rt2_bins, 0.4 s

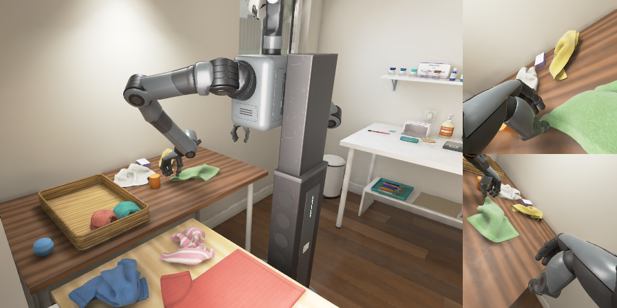R 396 -259 887, 0 1 -100, 93 38 0, 39, tips 17 19 124, 26 75 125, 6 75 125, -15 75 121. L 485 134 787, 1 -1 -100, -96 -28 0, 24, tips 17 -27 124, 25 -67 125, 6 -67 125, -14 -67 121. Base. Camera -560 910 1378, 61 -70 -36, -75 -66 2

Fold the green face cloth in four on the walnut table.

0 128 128 128 128 128 128 151 128 128 128 128 128 128 128 128 128 128 128 128 125 128 142 128 128 124 170 128 130 128 128 126 128 128 125 128 128 126 128 128 128 128
